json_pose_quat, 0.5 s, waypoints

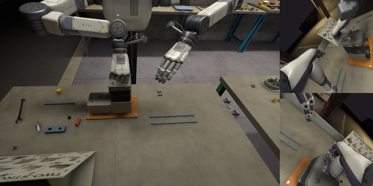R 544 -26 216, 0 1 -100, 100 2 0, 1, tips 14 35 106, 19 56 108, 7 45 63, -10 43 56, -22 42 51. L 545 153 273, 12 -13 -98, -69 70 -17, 96, tips 15 19 119, 21 -112 121, 4 -112 122, -12 -113 118, -28 -111 98. Base. Camera 992 -19 626, -69 10 -72, 9 99 5
{"right": {"position": [0.544, -0.026, 0.216], "rotation": [0.001, -0.699, -0.715, -0.003], "gripper": 0.001, "thumb": [0.014, 0.035, 0.106], "index": [0.019, 0.056, 0.108], "middle": [0.007, 0.045, 0.063], "ring": [-0.010, 0.043, 0.056], "little": [-0.022, 0.042, 0.051]}, "left": {"position": [0.545, 0.153, 0.273], "rotation": [0.033, -0.376, 0.923, -0.081], "gripper": 0.096, "thumb": [0.015, 0.019, 0.119], "index": [0.021, -0.112, 0.121], "middle": [0.004, -0.112, 0.122], "ring": [-0.012, -0.113, 0.118], "little": [-0.028, -0.111, 0.098]}, "base": [0.000, 0.000, 0.000]}

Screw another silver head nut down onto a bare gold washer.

{"right": {"position": [0.543, -0.024, 0.216], "rotation": [0.001, -0.698, -0.716, -0.001], "gripper": 0.013, "thumb": [0.015, 0.026, 0.107], "index": [0.017, 0.066, 0.107], "middle": [0.007, 0.044, 0.068], "ring": [-0.010, 0.041, 0.059], "little": [-0.021, 0.040, 0.053]}, "left": {"position": [0.545, 0.154, 0.273], "little": [-0.028, -0.110, 0.098]}}
